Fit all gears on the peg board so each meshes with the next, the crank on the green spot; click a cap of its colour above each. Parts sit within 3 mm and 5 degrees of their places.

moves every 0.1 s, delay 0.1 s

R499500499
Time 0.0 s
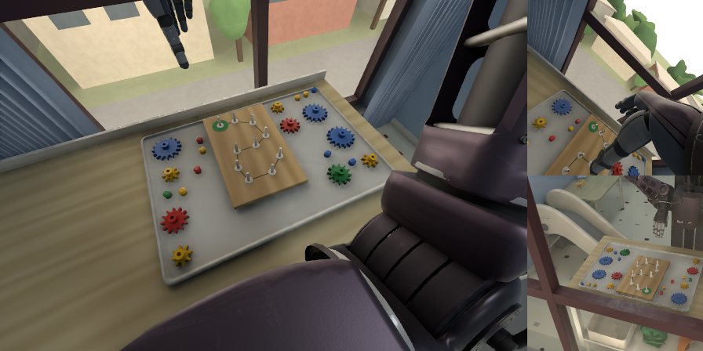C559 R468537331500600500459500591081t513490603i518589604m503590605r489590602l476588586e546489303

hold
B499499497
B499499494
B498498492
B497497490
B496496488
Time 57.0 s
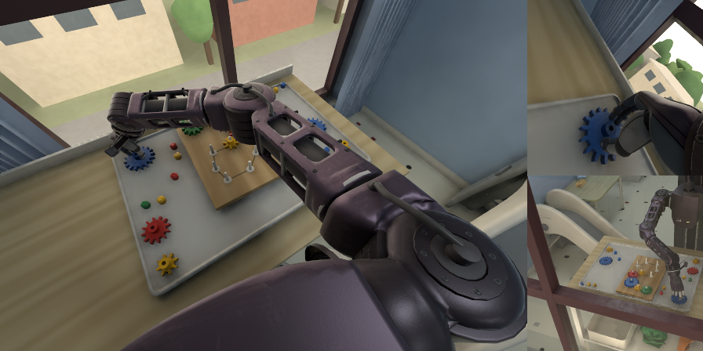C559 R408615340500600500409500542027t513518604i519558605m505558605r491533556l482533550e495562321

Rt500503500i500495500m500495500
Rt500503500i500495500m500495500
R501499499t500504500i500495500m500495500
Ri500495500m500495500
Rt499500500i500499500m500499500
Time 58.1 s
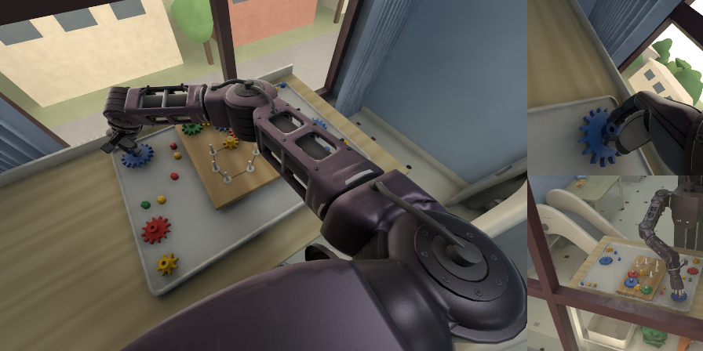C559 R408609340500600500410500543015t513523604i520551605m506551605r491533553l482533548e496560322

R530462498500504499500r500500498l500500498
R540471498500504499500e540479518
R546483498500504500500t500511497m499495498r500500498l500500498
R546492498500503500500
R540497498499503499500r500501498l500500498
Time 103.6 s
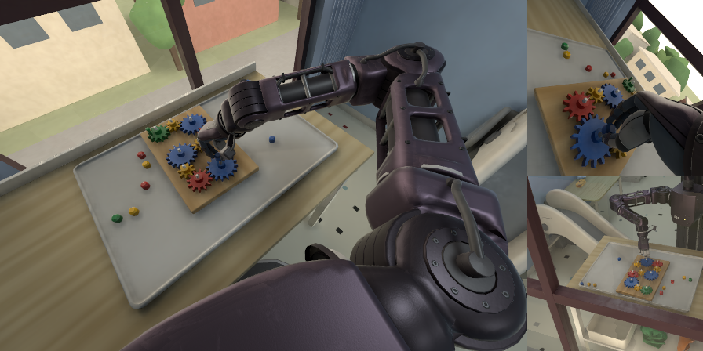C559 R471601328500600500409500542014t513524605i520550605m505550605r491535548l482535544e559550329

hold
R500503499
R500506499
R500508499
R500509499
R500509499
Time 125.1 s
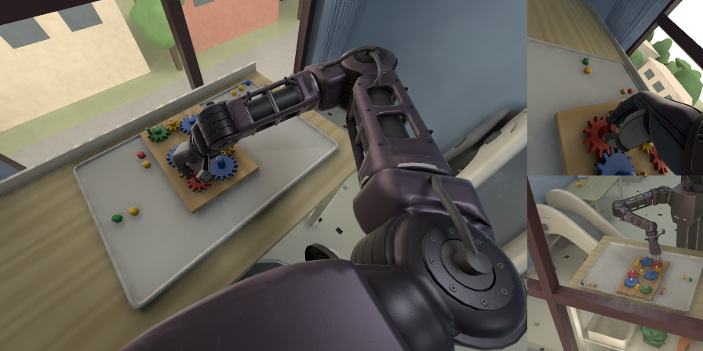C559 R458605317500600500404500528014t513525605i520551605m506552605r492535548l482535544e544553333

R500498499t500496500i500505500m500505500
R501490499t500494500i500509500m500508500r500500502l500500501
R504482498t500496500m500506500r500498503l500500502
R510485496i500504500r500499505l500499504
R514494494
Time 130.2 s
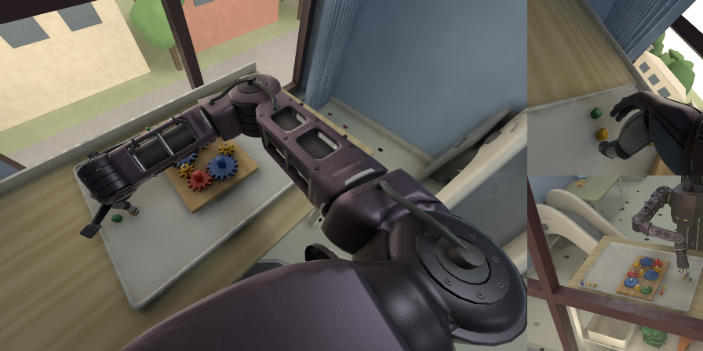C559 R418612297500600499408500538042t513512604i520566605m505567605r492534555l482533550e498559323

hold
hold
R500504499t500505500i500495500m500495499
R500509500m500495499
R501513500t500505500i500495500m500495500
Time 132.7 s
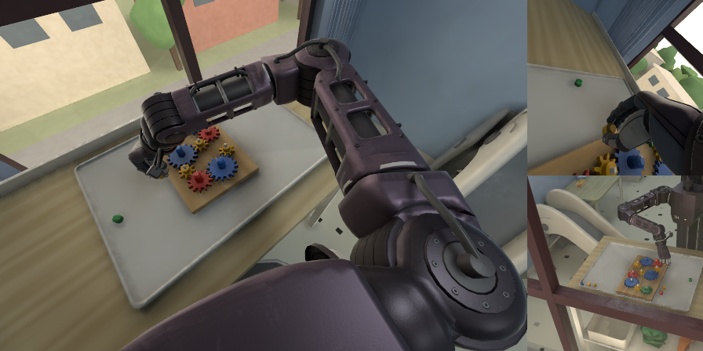C559 R440600317500600500402500519014t513525605i520551605m506552606r492534551l482533546e524550332

R523500521500495500500l500501499
R511502509
R502503502r499501499l500501499
R499503499
hold
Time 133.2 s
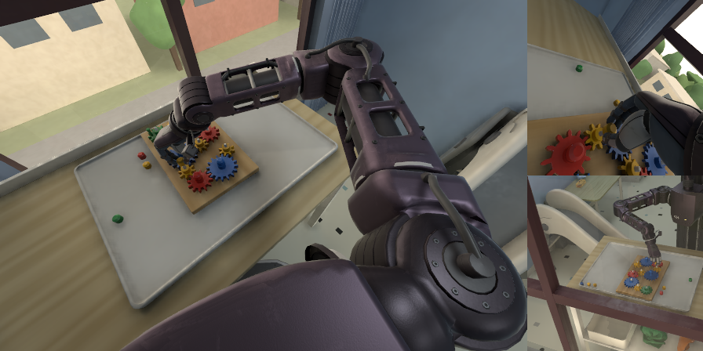C559 R448601324500600500401500513014t513525605i520551605m505551605r492535549l482534544e537550333

hold
hold
R500503498
R500506499
R500508499
R499509499
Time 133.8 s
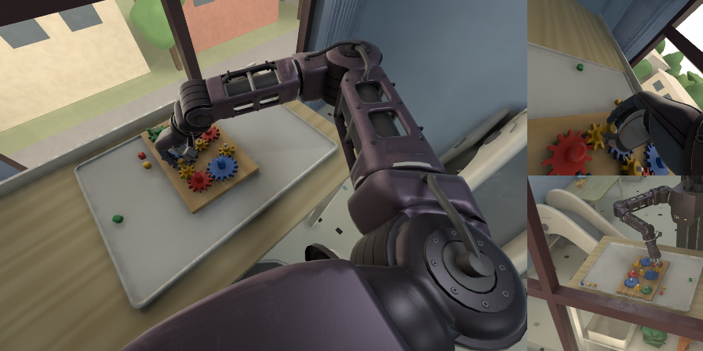C559 R448603324500600500401500513014t513525605i520551605m505551605r491535549l482535544e537552333

R499508499
R499507499
hold
Rt499508498
R500501499
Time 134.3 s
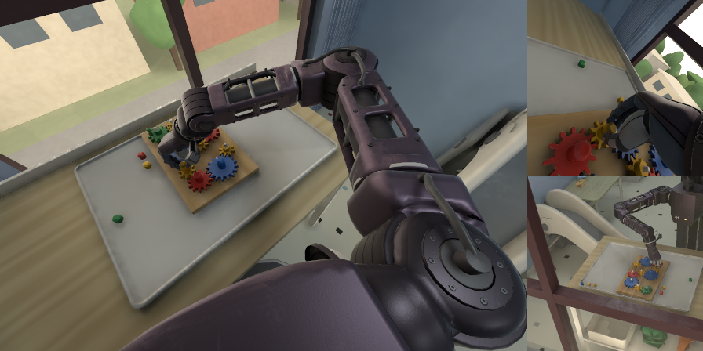C559 R448606324500600500401500514014t513525605i520551605m505551605r491535549l482535544e536553333

hold
hold
Rt500504499i500498499m500498499
R500500499t501500500i500499500m500499500
Rt500498500i500502500m500502500
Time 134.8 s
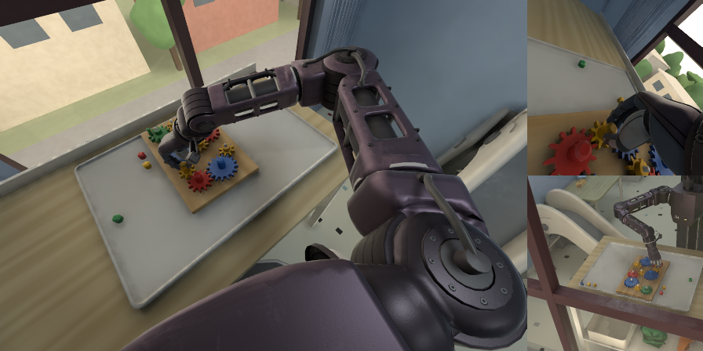C559 R448606324500600500401500514014t512525604i520551605m505552605r491535549l482535544e537553333

R501498499t500496500i500504500m500504500
R502490499t500494500i500508500m500507500r500500501l500500501
R504482498t500496500m500507500e505486501
R510485497m500504500r501497503l501498503
R515494497r500498503l501498503
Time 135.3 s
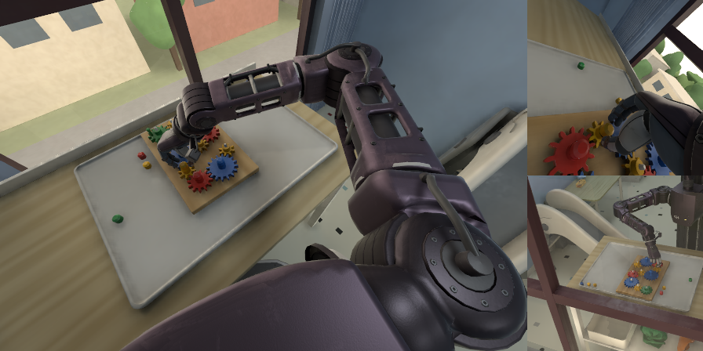C559 R449603324500600500401500514026t513519605i520558605m505558605r491535549l482535545e538551333

R512504498r500499503l500500503
R505510498r500500502l500500502
R501517498r500500502
R502521498m501500500r500500502l500500501
R504521499m501501501l500500501
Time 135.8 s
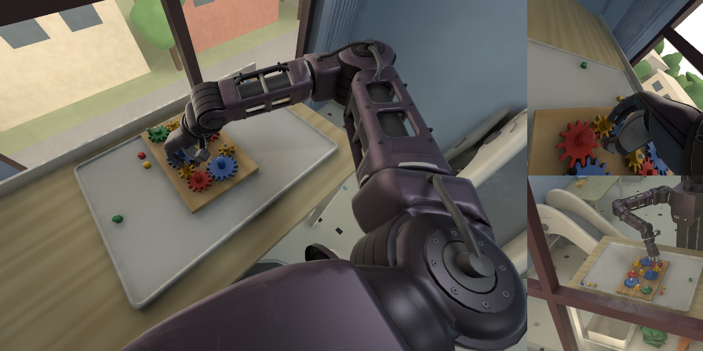C559 R453603324498600501401498513027t512519605i520558604m505558604r492533554l482533549e542552333

Rm501502502
R503520500
Ri500501502m501502503r500500501
hold
R501513500i500502502
R498500501i500502502m501503503
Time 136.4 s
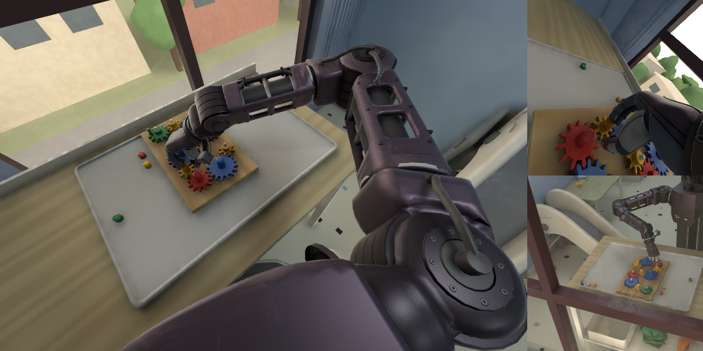C558 R453603324495600502401495513027t512519605i520559604m505558604r492533555l482533550e543553334

R491496501i500502502m501503503
R484499502
R484502501
R491502500i500499499m500500499
Rm499498499
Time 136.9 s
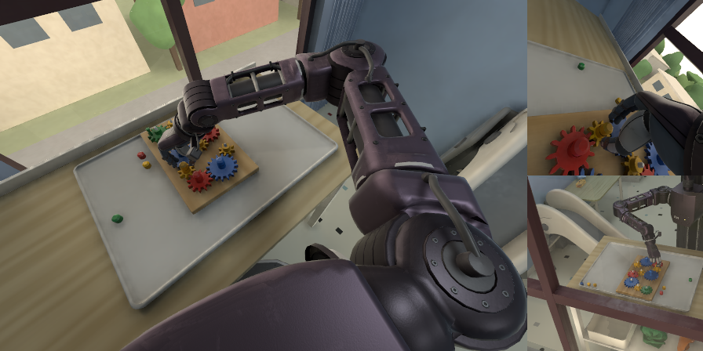C559 R449603324500600500401500513030t512519605i520561607m506562607r492533556l482533550e537551333

Ri500499499m499498498
hold
R499501499t500505500i500494500m500494499
R499506499m500495500
R499511499t500505500i500494500
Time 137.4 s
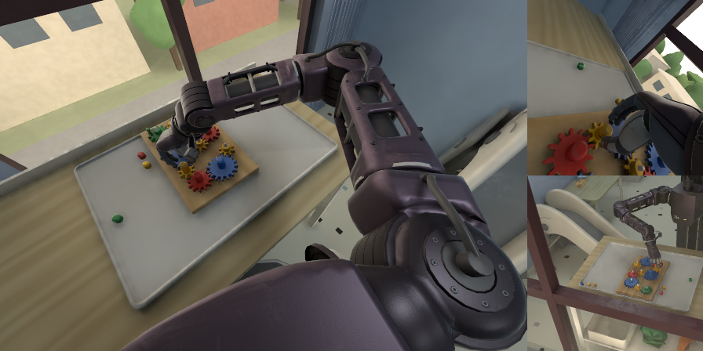C559 R448604324500600500401500514021t513522605i520556606m505556605r492533556l482533550e537552333

R500510499t500505500i500494500m500495500
Rt500504500i500494500m500495500
R500500499t500500499i500499500m500495500
R500497499t500503499i499497499m500499499e498495500
R500495499t500505498i499496498r500501498l500500499
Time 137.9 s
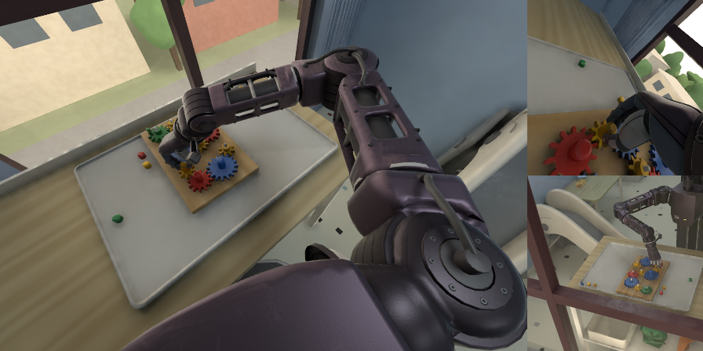C559 R448606324500600500401500514016t513524604i520553606m505552606r492533556l482533550e537553333

R500493498r500500498l500500498
Rt500504499m500498499r500500497
Rl501500498
Rr500501498
hold
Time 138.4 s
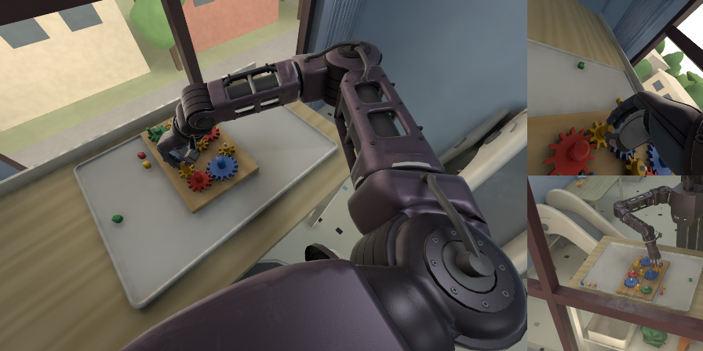C559 R448604324500600500401500514011t513528603i520550605m505552605r492534552l482533547e537551333

Rr500501499
R498497498i500499500
R494492495t500499500i500501500m500501500r500499501
R484490487t500498500i500503500m500503500
R470494475t500487501i500514501m500513501l500500501
R460498467t500486501i500515500m500514500r500500502
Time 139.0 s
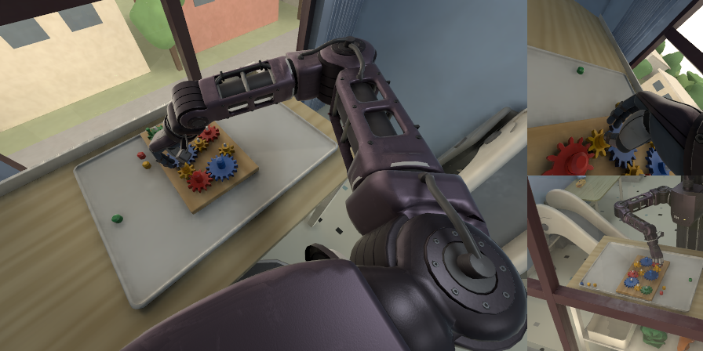C559 R444601321500600500401500514014t513526603i520552605m505554605r492533552l482533547e534550333

R455500463t500488501i500512500m500511500l500500501e450500493
R455500463500499500500l500500501e448498489
R455501462t500497500r500500502l500500501
R456505463i500501500l500500501
R456511463l500500501
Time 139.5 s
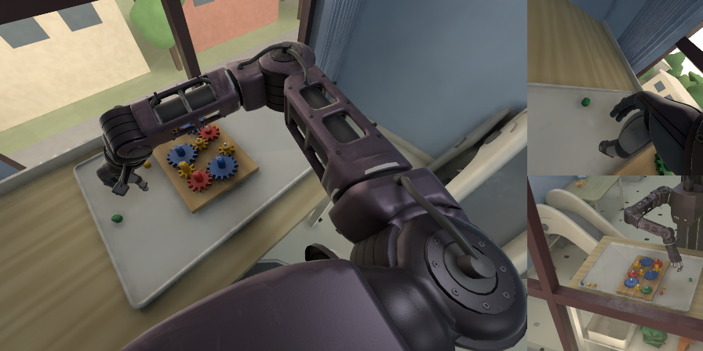C559 R423601304501600500401501513041t512513605i520566605m505567605r492533555l482533549e510550329

R463518469l500500501e460524478
R474524478e474538481
R486523488e488537487
R495515495
R499506498
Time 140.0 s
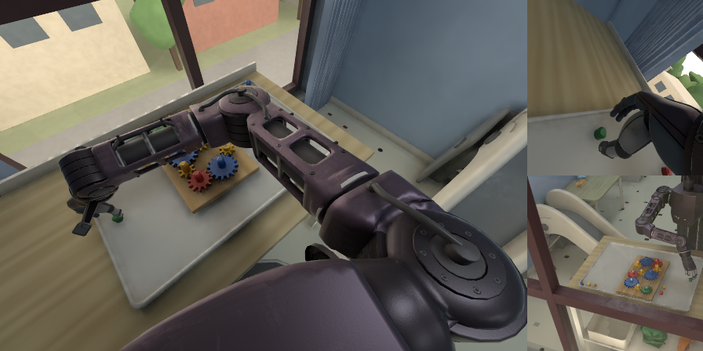C559 R409611292501600500401501513042t512512604i520566605m505567605r492533556l482533550e493564319

hold
hold
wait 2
R500505500t500505500i500495500m500495500
R501509500
R501513500t500505500i500495500
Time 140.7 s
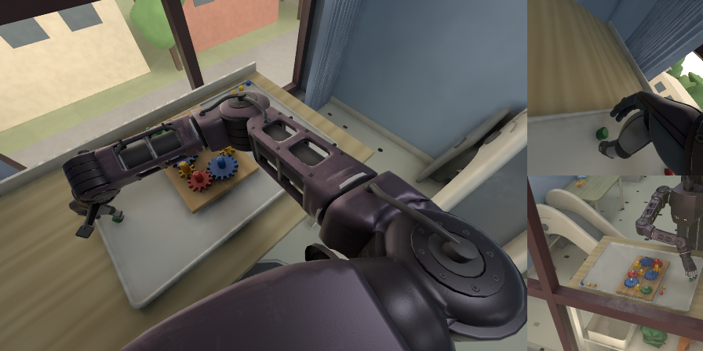C559 R409613293500600500401500513037t512514605i520564605m505564605r492533556l482533550e493565319

R500512500t500504500i500495500m500495500e503514498
R500510500t500504500i500495500e502515497
R500507499t500504500i500495500m500496500e501513497
R500503499t500504500i500495500m500495500e501507498
R500501499t500504500i500495500
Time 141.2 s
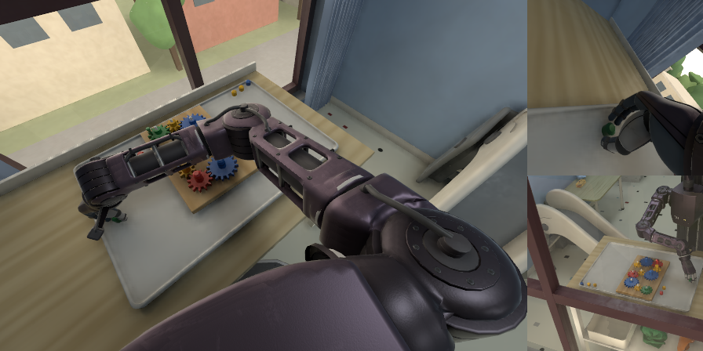C559 R409617293500600500401500513025t513520605i520557605m505558605r492533556l482533550e494570318

Rt500505500i500495500m500495500
Rt500505500i500495500m500495500
Rt500505500i500495500m500495500
Rt500502500i500499500m500499500
Rt501507498i499497499m500499499r500500499
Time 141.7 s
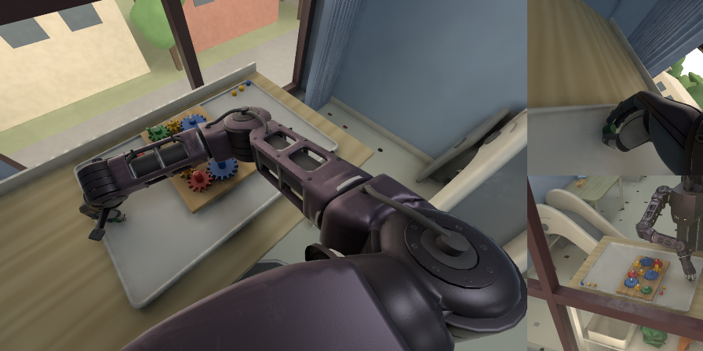C559 R409618293500600500401500513015t513524605i520551606m505552606r492533556l482533550e494571318

R500494501500502500500t501509497i499497498m500498498r500500497l500500498
R501482503500505500500t501511497i499494498m500495498l501500498
R502472512500510500500t500508498
R504469524500514500500t500506499i499495499m500496499r500500498l500500498
R506472536500518500500r500500498l500500498e506472511
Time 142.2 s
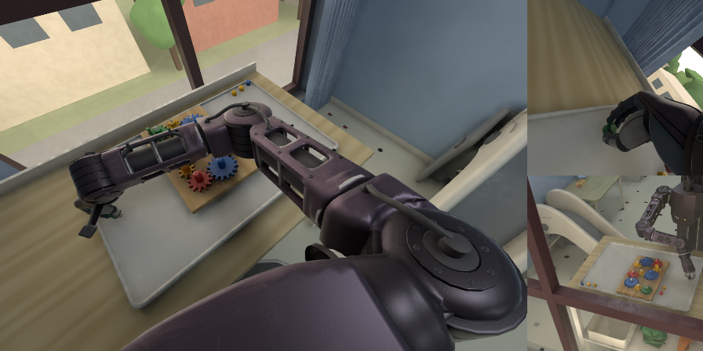C559 R409612295500600500402500519014t513525605i520551605m506552605r492533553l482533548e494568319

R507478544500519500500t501507498e510472512
R507483549500520500500t501508498r500501499l500501499e511479510
R508488551500520500500
R508492551501520499500
R508495552501520499500
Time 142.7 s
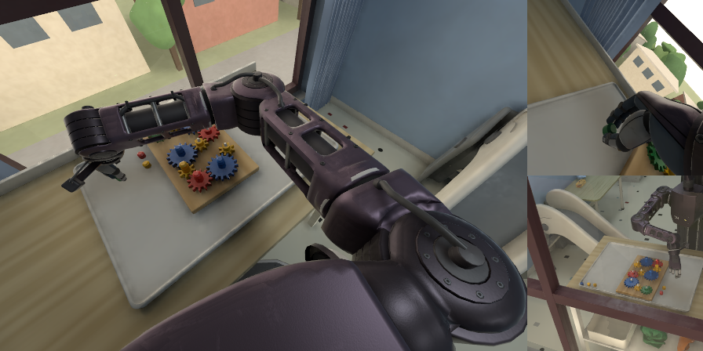C559 R413601316500600499413500549014t512525605i520551606m506552605r492534551l482534546e499558324

R508496551500520500500
R508497551500520500500
R508498551501520500500r499501499
R508499551501519500500
R507500547501518500500t501509498e493496496
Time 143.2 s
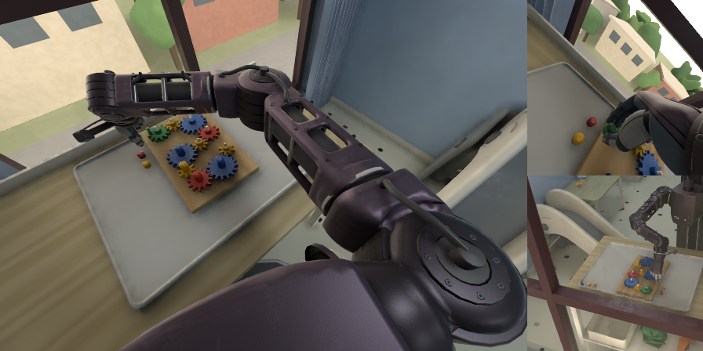C559 R417600345500600499438501578014t512525605i520551606m506552605r492535550l482534545e500557324

R506500539501515500500i499495499m500496499l500500499e492496495
R504500526501511500500t501510498r500500499e491496496
R502502512
R500502503t501507498i500496498
R499502499
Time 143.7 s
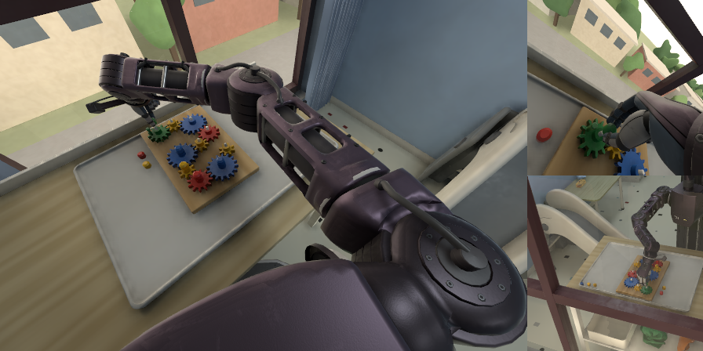C559 R420600360500600499454501589014t513525605i520551606m506552606r491535549l482534545e497555323

hold
Ri499496499r500500501l501500501
R500500499
hold
hold
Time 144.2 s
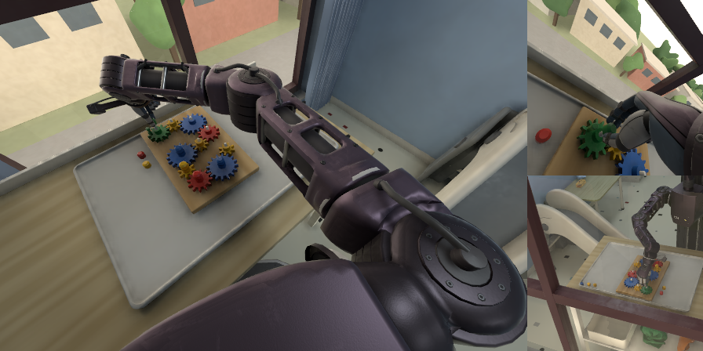C559 R419601360500600500453500588014t513525605i520551606m506552606r491535550l482534545e497556323

R501502498
R501505498
R501508498
R500509499
R499508499
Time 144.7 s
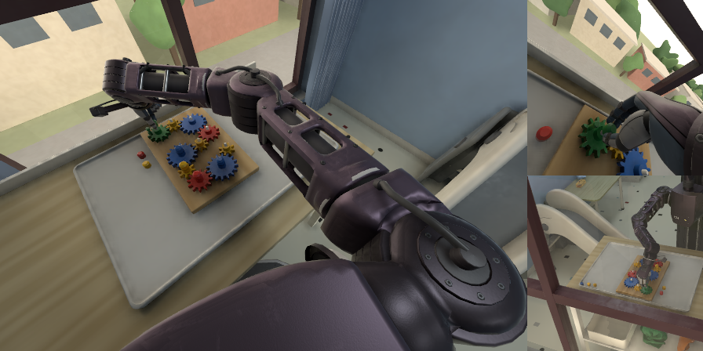C559 R420603359500600500453500588014t513525605i520551606m506552606r491535550l482534545e497558323

R500506499
hold
hold
R500501500t501508498
Rt501509498r500500499l500500499
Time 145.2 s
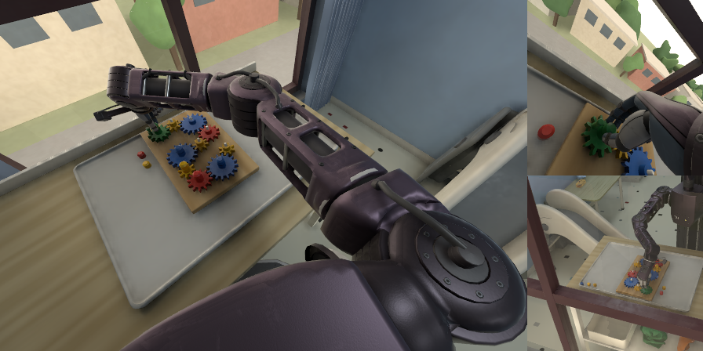C559 R420605359500600500453500588014t513524605i520551606m506551605r491535550l482534545e497558323

Rt501510498i499495499
Rt500505499i499498499m500498499
Rt499500500i500501500m500500501r500500501l500500501
R500500499t500498500i500503500m500502500r500500501
R501500498t500496500i500504500m500505500
R501494497t500493500i500509500m500509500r500500501l500500501
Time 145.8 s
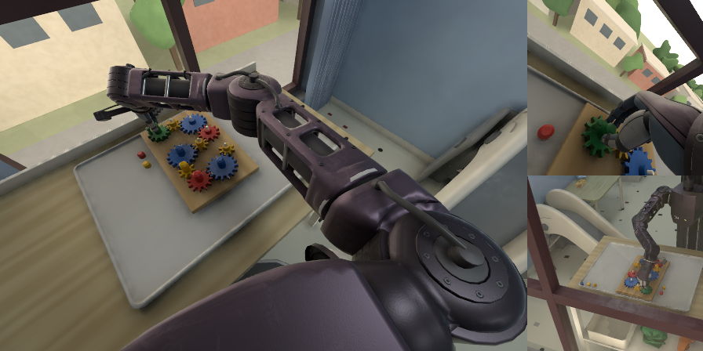C559 R420605359500600500453500588018t513522605i520553606m506553605r492535550l482534546e497558322

R501485496t500496500i500507500m500507500r500499502l500500501
R503482492r500498503l500500501
R506489486t500501500l500500501e510493506
R507499486r500500502l500500501e510493506
R504507491r500501502l501499503e505496503
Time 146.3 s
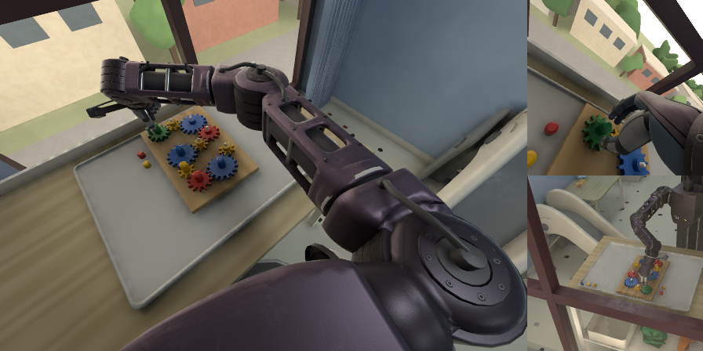C559 R422601355500600500453500588029t513518605i520560606m506560605r492533553l481534547e500555325

R502514496r500501502e501501501
R501522496l500500501
R502527495l500500501
Rm499500501
R501525498
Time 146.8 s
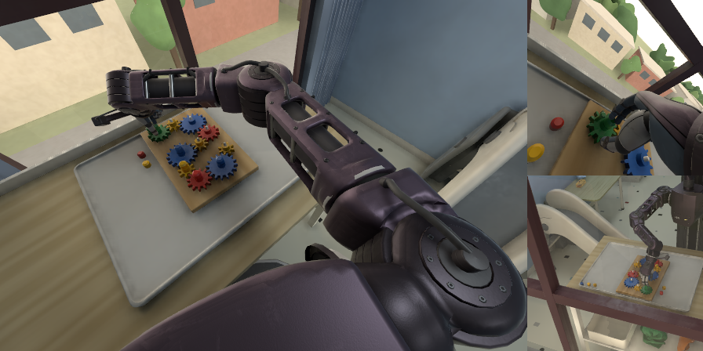C558 R421602355498600503453496588029t513519605i520561605m506561604r492534555l482533550e500555326

Ri499498501
hold
R498503502499500500500i500499501m500499502
hold
R498503502499500499500i500500501m500500502
hold
